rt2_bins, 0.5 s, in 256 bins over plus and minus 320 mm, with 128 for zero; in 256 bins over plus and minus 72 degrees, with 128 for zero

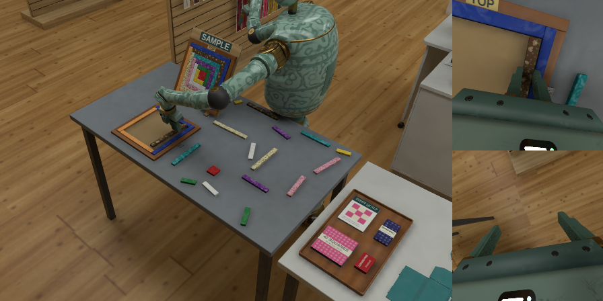R 492 -516 154, 33 -19 -93, -43 -90 3, 110. L 431 461 44, -6 -22 -97, -96 26 0, 20. Base. Camera -450 1771 1313, 32 -67 -67, -90 -43 0

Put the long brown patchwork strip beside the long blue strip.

0 128 128 128 128 128 128 0 128 126 125 127 128 128 229 128 128 128
